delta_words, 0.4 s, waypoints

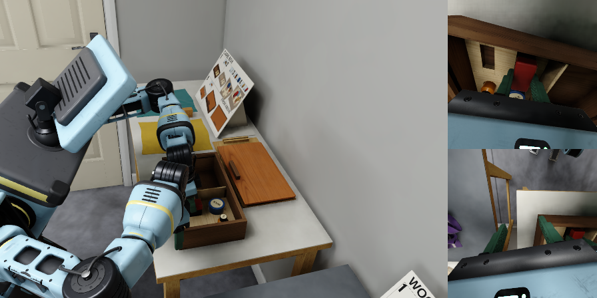R -83 775 675, 1 100 0, -52 0 86, 66. L -44 859 885, 19 98 5, -27 0 96, 35. Base. Camera 920, 4 58 82, 100 -7 0

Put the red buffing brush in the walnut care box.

R right 0 L down 17 tipaway 0 close 10
